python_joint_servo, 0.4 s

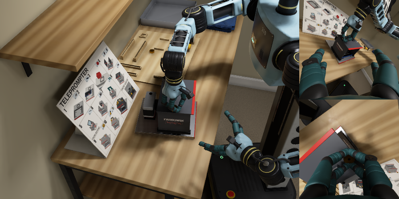R joints 81 -8 -83 67 78 -94 33, 444 118 165, 0 0 -100, 75 66 0, 0, tips 19 -5 131, 19 3 130, -19 4 131, -19 -2 130. L joints 87 124 -119 125 -13 54 -172, 314 292 214, 48 -85 -20, -68 -51 53, 112, tips 19 66 131, 19 -66 131, -19 -66 131, -19 66 131. Torso joints 702. Base. Camera 521 958 1024, 1 -72 -69, -100 3 -5
right.servo_j([1.412, -0.144, -1.451, 1.170, 1.368, -1.639, 0.576])
right.gripper.move(0.000)
right.move_thumb(0.019, -0.005, 0.131)
right.move_index(0.019, 0.003, 0.130)
right.move_middle(-0.019, 0.004, 0.131)
right.move_ring(-0.019, -0.002, 0.130)
left.servo_j([1.515, 2.161, -2.085, 2.189, -0.228, 0.937, -3.008])
left.gripper.move(0.112)
left.move_thumb(0.019, 0.066, 0.131)
left.move_index(0.019, -0.066, 0.131)
left.move_middle(-0.019, -0.066, 0.131)
left.move_ring(-0.019, 0.066, 0.131)
torso.move(0.702)
base.move(0.000, 0.000, 0.000)

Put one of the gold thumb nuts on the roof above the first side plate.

right.servo_j([1.356, -0.147, -1.385, 1.176, 1.289, -1.683, 1.573])
right.move_thumb(0.019, -0.002, 0.130)
right.move_index(0.019, -0.003, 0.128)
right.move_middle(-0.019, -0.002, 0.129)
right.move_ring(-0.019, 0.003, 0.128)
left.servo_j([1.515, 2.161, -2.085, 2.190, -0.228, 0.936, -3.008])
left.move_ring(-0.019, 0.065, 0.131)
